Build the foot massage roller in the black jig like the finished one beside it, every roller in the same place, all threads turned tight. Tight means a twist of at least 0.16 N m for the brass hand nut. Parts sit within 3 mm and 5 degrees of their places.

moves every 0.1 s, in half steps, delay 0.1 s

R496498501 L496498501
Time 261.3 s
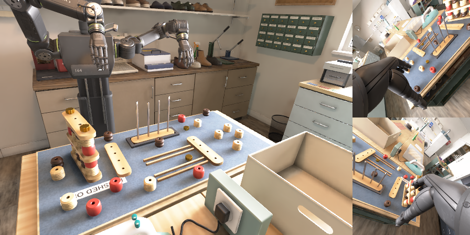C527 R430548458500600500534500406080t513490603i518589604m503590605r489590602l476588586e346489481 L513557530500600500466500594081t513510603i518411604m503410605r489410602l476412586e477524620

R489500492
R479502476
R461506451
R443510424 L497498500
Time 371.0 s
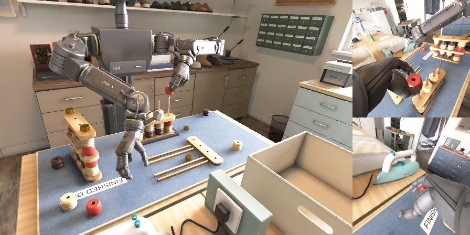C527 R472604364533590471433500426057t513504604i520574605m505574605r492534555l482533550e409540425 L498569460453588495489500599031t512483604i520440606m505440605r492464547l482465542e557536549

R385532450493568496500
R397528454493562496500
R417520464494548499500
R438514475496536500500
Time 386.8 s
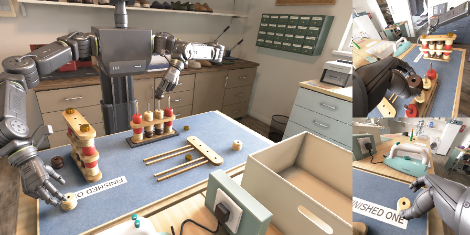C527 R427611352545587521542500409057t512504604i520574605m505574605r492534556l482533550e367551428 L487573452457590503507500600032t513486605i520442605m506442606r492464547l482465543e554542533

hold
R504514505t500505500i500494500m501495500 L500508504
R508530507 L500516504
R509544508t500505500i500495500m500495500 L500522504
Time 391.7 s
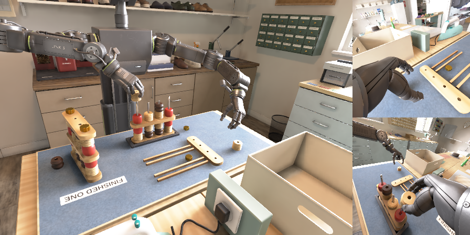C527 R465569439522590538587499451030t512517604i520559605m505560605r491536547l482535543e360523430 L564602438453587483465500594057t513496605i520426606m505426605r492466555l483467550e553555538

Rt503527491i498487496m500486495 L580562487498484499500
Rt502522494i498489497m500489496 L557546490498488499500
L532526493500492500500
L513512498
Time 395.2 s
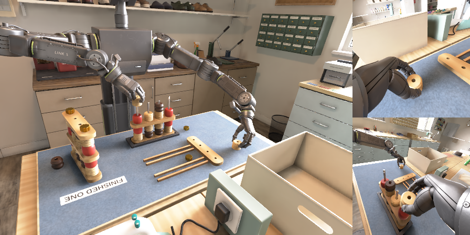C527 R465577440522589540588500452031t513516604i520559605m506560605r491536547l482535543e361526429 L574620435455587479458500591033t512486604i520441605m506440605r492466555l482467550e547564526

R497554501 L497434501t502479495i499511497m499510497l500500498
R498536503 L496420502r500500498
L496414502r500500498l501500498
L498422503t503476494i498513497m500512496r500500498
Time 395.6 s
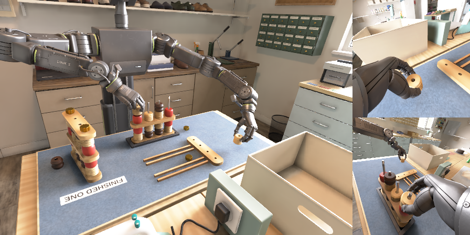C527 R465586440521589540588501452031t513516604i520559605m506560605r491536547l482535543e362529428 L574611434455587479457500590032t512485604i520441605m505441605r492466552l482467547e550559529

L498438503t503473492i498514496m500513495r500500498l500500498
L497456501t503475493i498513496m500512496r500500498l500500498
Lt502479495i499511497m500510497r500499498
Ll500499499
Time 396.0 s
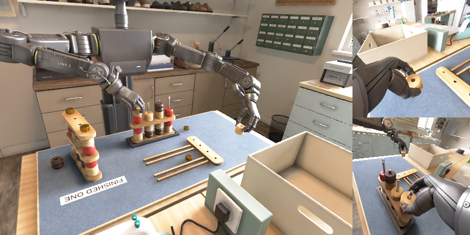C527 R465587440521589540588501452031t513516604i520559605m506560605r491536547l482535543e362530428 L574600435455587479457500591031t513485604i520442605m505441605r492467549l482467545e552554532

Ll500499499
Lr499499499
L498498503
Rt501517496i499492498m500492498 L495496504
R497500501t500506499i500497499m500497499 L479490508499502497500
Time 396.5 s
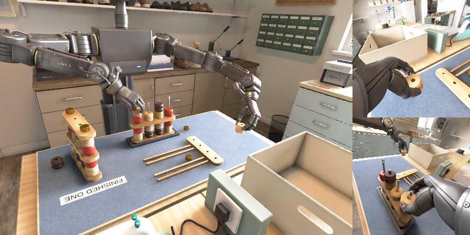C527 R465587440521589540588501452031t513516604i520559605m506560605r491536547l482535543e362530428 L574599435455587479458500591031t513485604i520442605m506441605r491465548l482466543e552554532

R498498499t500499500i500501500m500501500 L460480513499506497500e511486525
Rt500499500i500501500m500501500 L428466522499512497500e515476544
R497498498t500499500i500502500m500502500 L403454533501516498500t502478494m499511496r500499499l500499499
R488496486t500499500i500502500m500502500 L380444540501518498500t503474493i498513496m499512495
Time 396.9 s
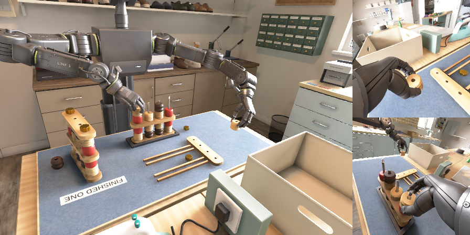C527 R465587440521589540588501452036t513513604i521561605m506562605r491536547l482535543e362529428 L565595437456588481462501593031t513485604i520442605m505441605r491465547l482465543e555551539

R477492468t500496500i499506500m500505500r500499501l500500501 L367438544501522498500t503472492i498515496m499514495
R459482445t500491500i499510500m500510500 L357436545501522498500t503470490i498515495r500499500
R439474426i500510500m500510500r500499505l500498504 L354434545501524498500
R413460420i500507500r500499504l500499503 L354434545501524498500
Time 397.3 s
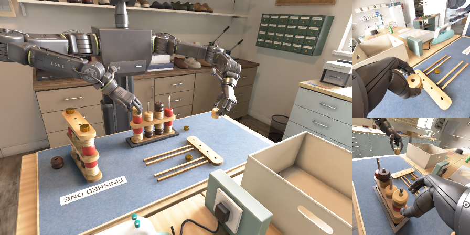C527 R461585433521589540587501452049t513507605i520569605m506570605r491535548l481535544e359529430 L545586444455588486472501596031t513485604i520442605m505441605r491464547l482465543e556547547

R395446423l501499504 L354434545501524498500
R383438427r500499503l501499503 L353436547501524498500e502474504
R379434430501498498500 L353440547501524498500e503472495
R377434429r500499502e440502550 L361450545501522498500
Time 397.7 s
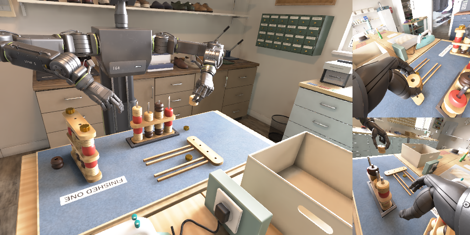C527 R444577420521589540587501451057t513504604i520574605m506574605r491534553l482533548e345531437 L521575451456589492485501599031t513484604i520442605m505441605r491464547l482465543e557543551

R378436427t500501500r500500502l500500501 L375464541501520498500
R377444426503500499500 L401478534501516498500
R374462427 L425490525501514498500
R377502429503500499500 L455496517
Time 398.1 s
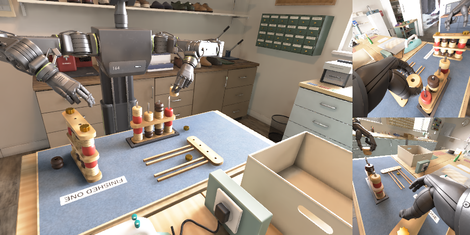C527 R423567407522588541587500452057t513504604i520574605m506574605r491533555l482533550e336532445 L501570458457590497495501600031t513484604i520442605m505441605r491464547l482465543e557539548

R388544435
R410588448 Lt502479495i498512497m500511496
R434620463502500501500 Lt502480495i498511497m500510496
R456640476
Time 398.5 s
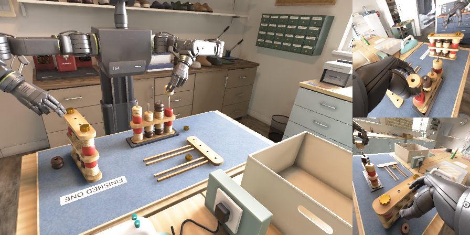C527 R406575396523588542588500452057t513505604i520574605m506574605r491533555l482533550e332535449 L497570459457590499498501600031t513485604i520442605m505441605r491464547l482465543e557539546

R470648484500500500500
R478640489
R482626491500500500500e529520471
R485598493e528514473
